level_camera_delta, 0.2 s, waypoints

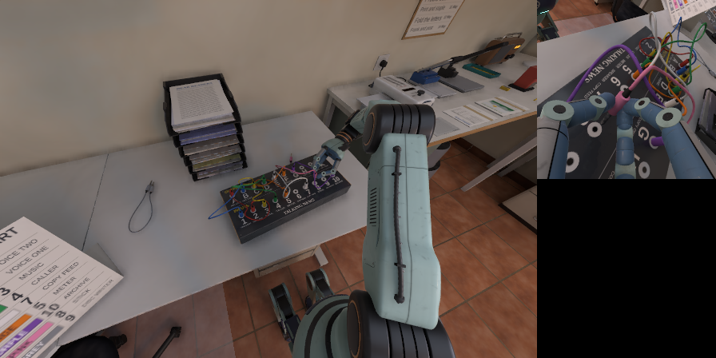R 179 530 453, -66 49 -57, -68 -5 74, 6, tips 0 -22 146, 5 2 146, -6 1 147. Base. Camera 1393, 0 79 62, 100 0 0

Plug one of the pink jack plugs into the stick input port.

R500514498500500500504t500511495i484492489m518492488 B500500500
